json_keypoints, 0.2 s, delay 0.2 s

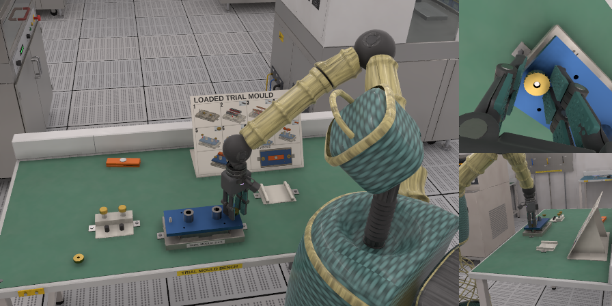R 585 -192 81, -1 0 -100, 18 98 0, 34. Base. Camera -223 731 1122, 56 -61 -56, -73 -69 3
{"arm": {"points": [585.5, -191.5, 201.0, 579.6, -218.1, 81.1, 589.6, -165.3, 81.0]}, "base": [0.0, 0.0, 0.000]}

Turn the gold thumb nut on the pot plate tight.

{"arm": {"points": [585.8, -190.6, 201.0, 582.3, -217.4, 81.0, 587.6, -163.9, 81.0]}, "base": [0.1, 0.0, 0.000]}
